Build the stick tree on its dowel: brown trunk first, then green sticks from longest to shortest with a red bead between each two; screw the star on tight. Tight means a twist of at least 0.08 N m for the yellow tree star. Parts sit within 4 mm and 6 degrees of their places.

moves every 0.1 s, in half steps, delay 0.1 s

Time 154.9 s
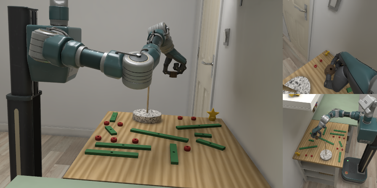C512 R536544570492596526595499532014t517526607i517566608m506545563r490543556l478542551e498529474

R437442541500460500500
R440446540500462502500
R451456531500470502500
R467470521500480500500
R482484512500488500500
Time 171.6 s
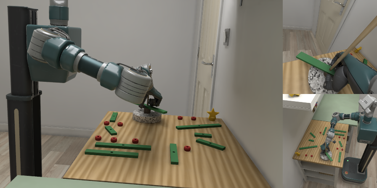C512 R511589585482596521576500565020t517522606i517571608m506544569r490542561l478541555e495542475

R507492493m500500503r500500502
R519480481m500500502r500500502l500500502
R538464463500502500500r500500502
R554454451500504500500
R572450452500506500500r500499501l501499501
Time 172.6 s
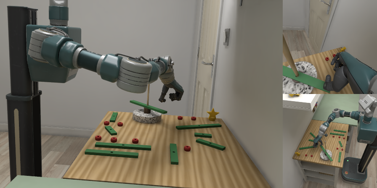C512 R535578574483596522581500559022t516521606i517573608m506543574r490541565l479540559e496533470

R586550551500514498500e516524587
R583554552500514498500e511524594
R577554552500512498500e506522598
R571552551500512498500e501520603
R555540542501510496500
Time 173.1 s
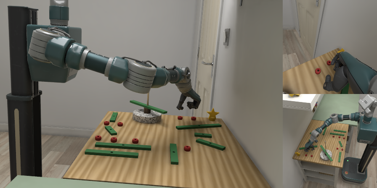C512 R560590586485596524587501548022t516521606i517573608m506543574r490540566l478539560e500537492

R536526529
R516516514500504498500
R507508507
hold
hold
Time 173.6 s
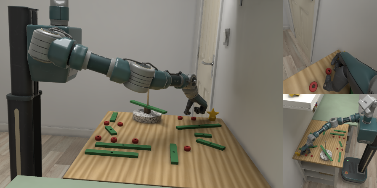C512 R568597593487596525590501544022t516521606i517573608m506543574r490540566l478539560e499540506

hold
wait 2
R496498499
R496498497
hold
hold
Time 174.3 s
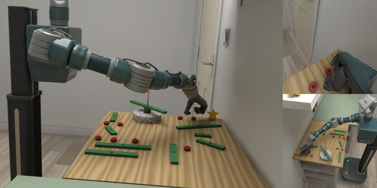C512 R569597593487596525590500544022t516521606i517573608m506543574r490540566l478539560e499540506

hold
R502510502
R506522503498500498500
R503530505
R502528502
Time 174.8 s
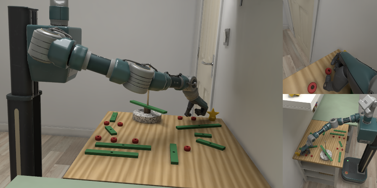C512 R570600593488596524590500544022t516521606i517573608m506543574r490540566l478539560e499541507

R498522500
R498514500t500503500i500497500
R498506502t501505500i501495500
R498504502
R496502501i501495500
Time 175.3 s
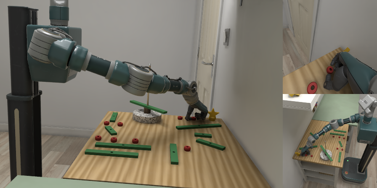C512 R570604593488596524590500544017t517524607i517569608m506543574r490540566l478539560e498543510

Ri500495500
Rt500501500i500495500
Rt500502500i500495500
R498500500t500503500i500495500
Rt500500499i500499499
Rt500503499i501497498m500500498r500500497l501501498
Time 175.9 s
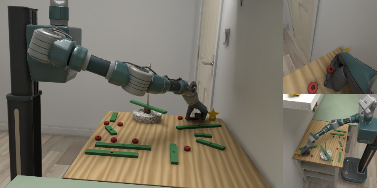C512 R570604593488596524590500544011t517527606i518563608m506543574r490540566l478539560e498543510

R496490499m500500497
R494468499m500500497r500500497l501500497
R486442498500498500500t500501499i500497499m500500497r500500497l500500498
R473420494500496500500m500500497l500500498e515462454
R453410489500494500500r500501498l500501498e515456438
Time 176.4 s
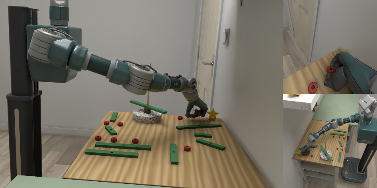C512 R569601593488596524590500544010t518529606i518563608m506543571r490540563l479539557e499541507

R436406485500492500500t500501500
R426404483500490502500r500501499
R424404483500488502500m500501499r500501499l500500499
R423404485500488502500t500502499i501496499m500501498r500501498
R423406485500488502500t500503498i501495498l500500498e501452454
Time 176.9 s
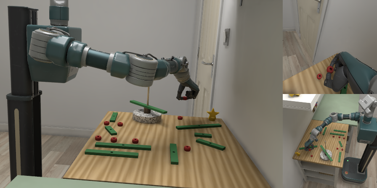C512 R554576589487596524586499550010t518528607i518563608m506544568r490541560l479540555e501531490

R423404485500488502500m500500498r500501498l500501498
R423406485500488502500m500500498
R423406485500488502500
R423406485500488502500
R425408485500488500500e494452475
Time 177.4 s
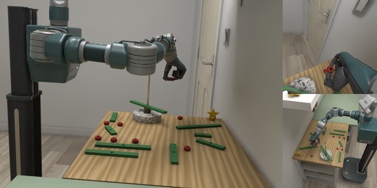C512 R536552585485596522581499559010t518529606i518563608m506544565r490543558l478541553e501519479

R429410486500490500500e493450479
R441424489498492502500e494458485
R456446494500492502500e495470491
R474470498e497486493
R488486500t499501500i501496499
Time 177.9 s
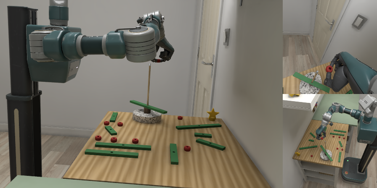C512 R520533581483596521576499565008t518530606i518562607m506544565r490543558l478541553e499508474

R494494501m500500501r500499501l501499501
Rm500500502
Rr500499502l501499502
Ri500497499m500500502
hold
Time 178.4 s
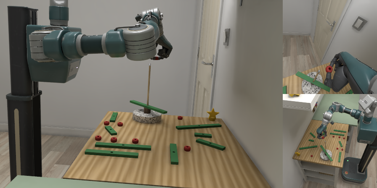C512 R519531580482596521576500565008t518530607i518562608m506544567r490541560l479540554e499508474

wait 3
R499500504
hold
R497500504
hold
hold
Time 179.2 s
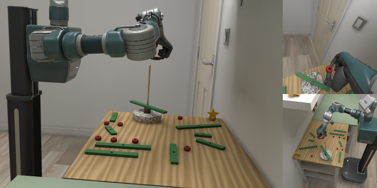C512 R519531581482596521576500566008t518530607i518562608m506544568r490541560l479540555e499508474

R484506510
R471512518498500500500
R464516523
R469516522
R480516513
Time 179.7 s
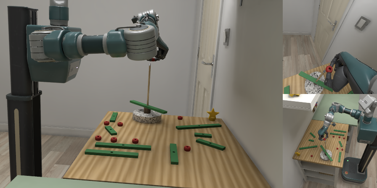C512 R514533584482596520576500566008t518530607i518562608m506544568r490541560l479540555e499508476

R491514505
R498514502
R498512502
R498508502
hold
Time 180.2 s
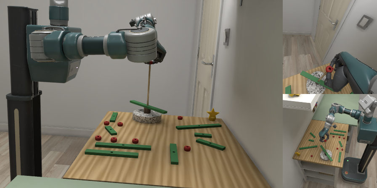C512 R512536584482596520576500566008t518530607i518562608m506544568r490541560l479540555e500509477

hold
hold
R497506504
R495512503502500500500
R495516503
R498514502
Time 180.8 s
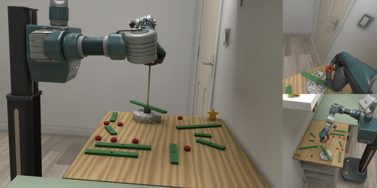C512 R512538585482596521576500566008t518530607i518562608m506544568r490541560l479540555e500511476

R498510502
hold
hold
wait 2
R500500502
R500502500
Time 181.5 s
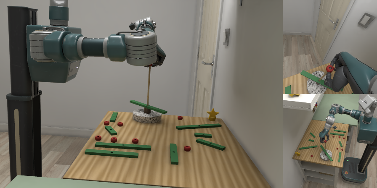C512 R512540584482596521576500566008t517530606i518562608m506544568r490541560l479540555e500512476

R498502500
hold
R495500503
R495500505
R497500506
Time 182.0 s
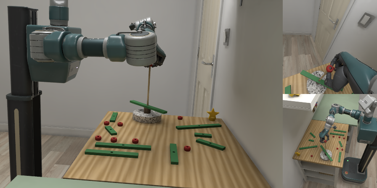C512 R512540584482596521576500565008t518530606i518562608m506544568r490541560l479540555e500512476

R499500506
R501500504
R502500502
R500500500
R498500498
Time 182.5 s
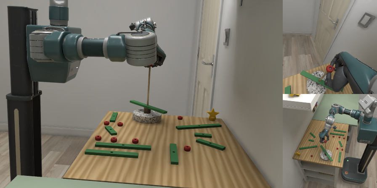C512 R512540585482596521575500566008t517530607i518562608m506544568r490541560l479540555e500512476

hold
R496500501
R495502503
hold
R497506504
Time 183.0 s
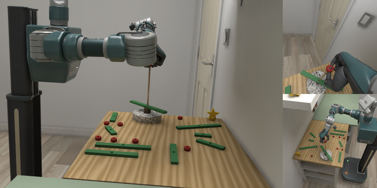C512 R512540584482596521576500565008t518530607i518562608m506544568r490541560l479540555e500512476

R497506504
hold
hold
hold
R498518502
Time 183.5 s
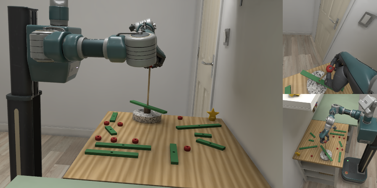C512 R512541584482596521576500566008t517530607i518562608m506544568r490541560l479540555e500513476

R498540502498500500500
R498568502
R498586502e497544493
R498598502e495548491
R498600502
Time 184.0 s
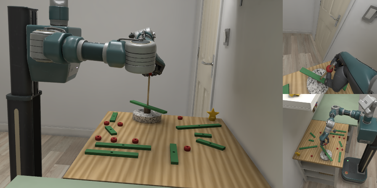C512 R512553584482596521575500566008t517530607i518562608m506544568r490541560l479540555e499519475

R498602502
R498598502
R498592502
R498578502
R498558502
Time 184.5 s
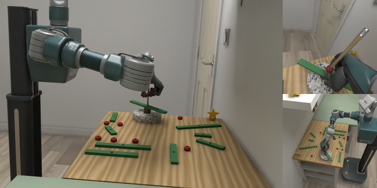C512 R512578585482596521576500566008t517530607i518562608m506544568r490541560l479540555e497534474

R498538502t500501499i500498499
R498522502t500500499i500499500
R498510502t500499500i500501500
hold
Rt500497501i500503501
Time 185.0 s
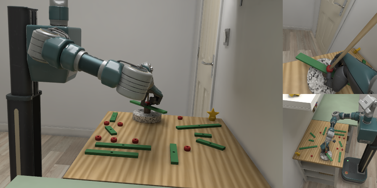C512 R512587585482596521576500565008t518530606i518562608m506544568r490541560l479540555e496539474

Rt500496501i500503501
Rt499493502i499508500m500500501r500500501l500500501
Rt498490502i498511500m500499504r500500502l500500502
Rt498488502i499507499m500499505l500499504
Rt499494500i499503500m500500504r500500502l500499503
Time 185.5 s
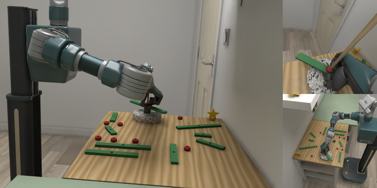C512 R512587585482596521576500565018t517524607i517570608m506544569r490541561l479540555e496539474

R507492493t500501499m500500503r500500502l500499502e501486492
R517480480l500500501
R530464460500506500500t500503500r499500502l500500501
R535452442500516500500
R532450436500526500500
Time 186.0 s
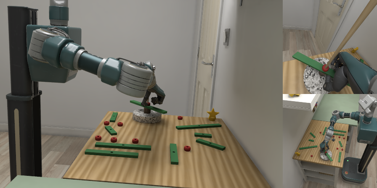C512 R515584581482596521576500565023t516520606i516573608m506543574r490541564l478539559e496536471

R521454440500534500500r500499501
R514458445500538500500
R511460449498540500500
R513464451498540500500e492476475
R514470458500540500500t501500500
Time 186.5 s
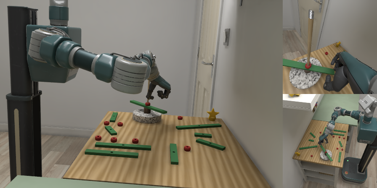C512 R522573565489596525592500540022t516521607i516573608m506543574r490540566l478539559e492531460

R519478464500540500500
R522488473498540500500
R527496482498540498500
R528502486498540498500
R532508490500540500500
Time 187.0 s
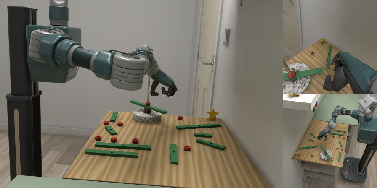C512 R527568556498596528600500506022t517521607i516573608m506543574r490540566l478539559e492529458

R535512495500540500500
R536518501498540500500e517506537
R538522503498540500500e518506543
R540524506498540498500e516510543
R539528508500540500500
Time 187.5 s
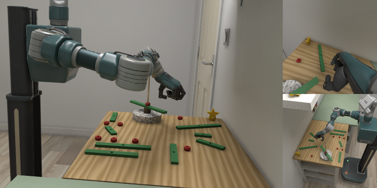C512 R537571555508596526596500472022t517521607i516573608m506543574r490540566l478539559e495531467

R543530510500540498500
R545532513500540500500
R546536515498538500500
R546536517498540498500
R546538519498540498500
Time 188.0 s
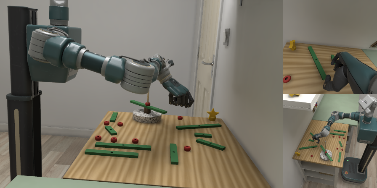C512 R549580557515596522581501441022t517521607i516573608m506543574r490540566l478539559e498536480

R546540521500540498500e505514576
R548538519500540498500
R550538519500540498500
R550538519500540500500
R547538521500538498500
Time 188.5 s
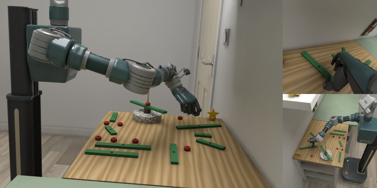C512 R561590561522596515555500417022t517521607i516573608m506543574r490540566l478539559e499540500

R540532518500532498500
R529522512500524498500
R516512504500516498500
R506504501
hold
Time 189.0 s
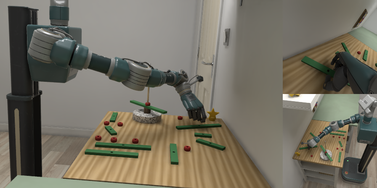C512 R571597565525596509532500405022t517521607i516573608m506543574r490540566l478539559e496540521

hold
R498500500
hold
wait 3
R496498499
R496496497
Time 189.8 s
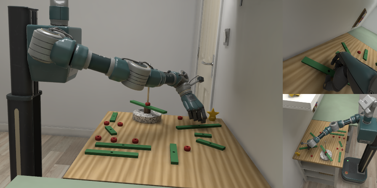C512 R571598565526596509532500405022t517521607i516573608m506543574r490540566l478539559e496540522

hold
hold
hold
R499510496
R497522492498500500500
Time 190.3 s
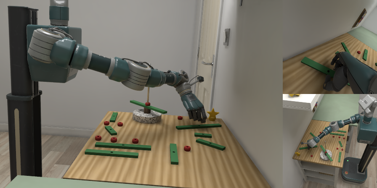C512 R571597564526596509532500405022t517521607i516573608m506543574r490540566l478539559e496540521

R497530492
R499526496
R498520500
R496514499t500503500i500497500
R496508499t500505500i500495500
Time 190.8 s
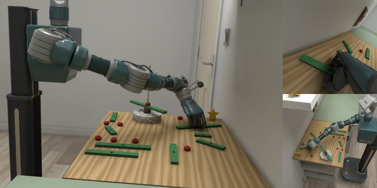C512 R571603563526596508532499405022t517521607i516573608m506543574r490540566l478539559e495543522

R498504500
Ri501495500
Ri501495500
R498502498t500502500i500495500
Rt500503500i500495500
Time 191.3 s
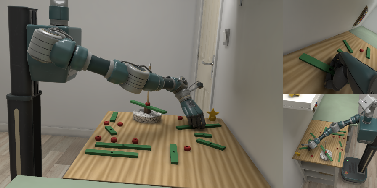C512 R571605563526596508532500405013t517526607i518565608m506543574r490540566l478539559e495544522

Rt500504500i500495500
Rt500500499i500499499
Rt500502499i501497498m500500499r500500499l501500499
R498490500t500504498i501495497m500500497r500500497l501500497
R496468499500498500500
R492442501500490500500t500504499m500500497r500500497e518476462
R486424502500478500500t500502499i501496498m500500497r500500497l501501497e525468441
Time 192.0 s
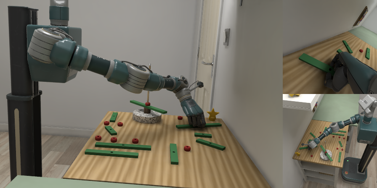C512 R571602563526596508532500405010t518528606i518563608m506543572r490540563l479539557e495543521

R479420503500468500500t500501499i501496499m500500497
R475428504500462500500m500500497r500501498l500501498
R473436506500458500500t500502499i501495498r500501498l500501499e516468434
R475440508500458500500m500501498l500501499e513460439
R475440508500458502500t500503498i501494497m500501498r500501498l500501498
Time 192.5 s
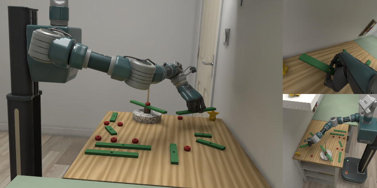C512 R566585564523596515556499417010t518528606i518563608m506543567r490541560l479540554e500536504

R473442508500458502500m500500497r500501498
R470444510500458502500t499501499i500496498m500500499
R466446511500458500500m500500501r500500501l500500501
R464448513502458500500m500500502
R462450513500460500500m500500502r500500502l501499502
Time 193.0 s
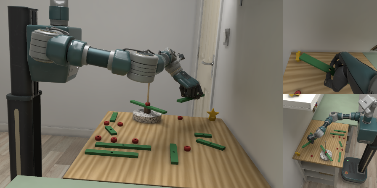C512 R560572566517596521580499440010t518529607i518563608m506544565r490542557l478541552e502528491

R462452513500460502500e497476463
R460452514500458502500e497474465
R460454514500458502500e495474463
R457454516500458500500m500500501
R457454518500458500500
